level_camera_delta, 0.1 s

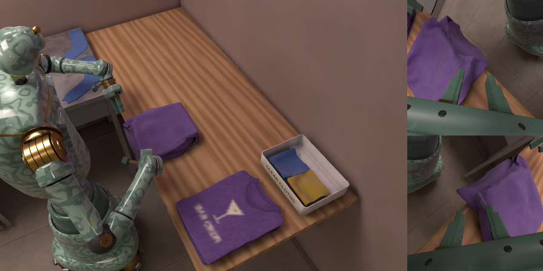R -286 1107 795, -31 72 61, -2 -65 76, 36. L -437 1106 1097, 32 72 -62, -61 65 44, 36. Base. Camera 1984, -3 77 64, 100 3 0

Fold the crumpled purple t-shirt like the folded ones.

R500500500500500500500 L499500500
